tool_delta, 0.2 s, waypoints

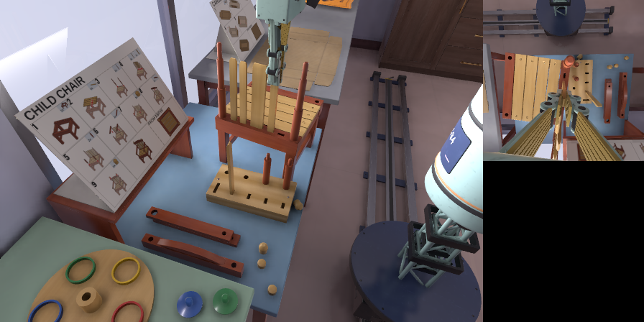R 96 411 766, 0 100 0, -47 0 -88, 7. Base. Camera 819, 0 70 72, 100 0 0

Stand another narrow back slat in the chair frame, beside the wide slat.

R500500501500500500515 B500500500
